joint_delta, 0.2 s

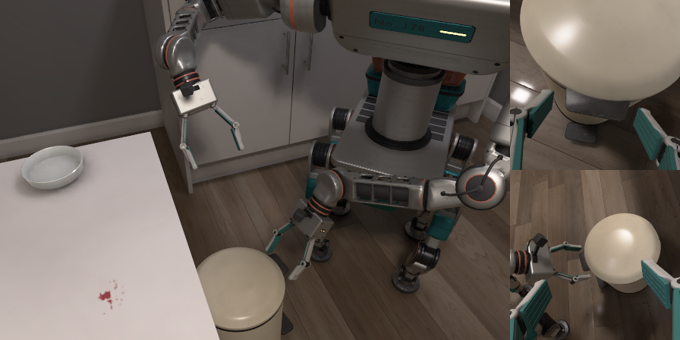R joints -13 63 37 132 -107 73 -49, 475 -375 664, 31 55 -78, 74 -65 -16, 110. L joints 65 -7 -99 72 16 -70 -87, 483 -188 357, 50 -32 -80, -54 -84 0, 100. Torso joints 83. Camera 1180 56 1319, -69 -32 -65, -42 91 0

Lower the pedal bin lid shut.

L501500500500501500499500
